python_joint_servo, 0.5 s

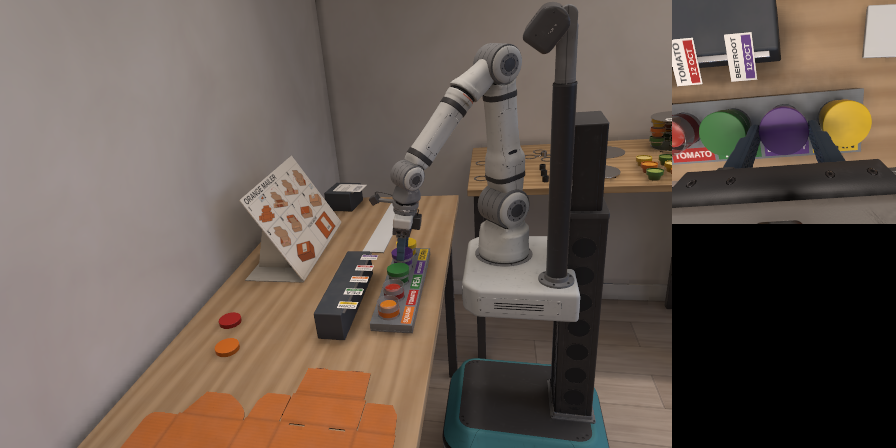R joints -39 -3 138 -8 38 44, 327 195 77, 14 1 -99, 3 -100 0, 58. Torso joints 413. Base. Camera 47 1439 730, 32 -86 -39, -95 -29 -13
arm.servo_j([-0.686, -0.049, 2.411, -0.135, 0.672, 0.759])
arm.gripper.move(0.058)
torso.move(0.413)
base.move(0.000, 0.000, 0.000)

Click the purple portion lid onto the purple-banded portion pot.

arm.servo_j([-0.686, -0.028, 2.423, -0.141, 0.639, 0.766])
arm.gripper.move(0.073)
